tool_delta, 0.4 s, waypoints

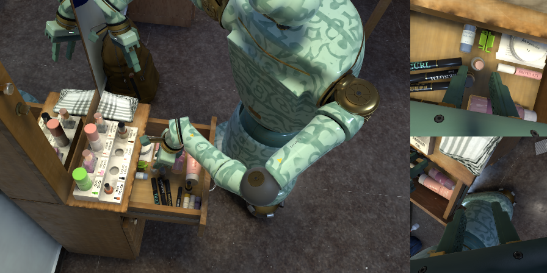R -166 877 789, 26 91 -31, -54 41 73, 36. L -76 1043 531, -35 94 3, 9 1 100, 31. Base. Camera 1133, 7 85 52, 100 -8 0

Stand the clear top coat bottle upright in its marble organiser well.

R500500500 L497499543499499500500 B500500500
